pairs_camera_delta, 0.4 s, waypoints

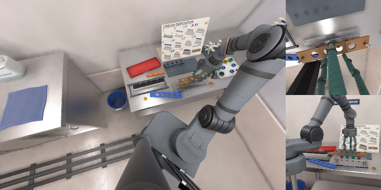R 419 -130 742, 0 36 93, 70 -66 26, 70. Base. Camera 766, 0 -36 -93

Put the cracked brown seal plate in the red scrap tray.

position x=-14 y=-29 z=-61 rotation rx=+0.4 ry=+0.0 rz=+0.1 grip=-13 | base forward=+0 left=+0 turn_left=+0.0
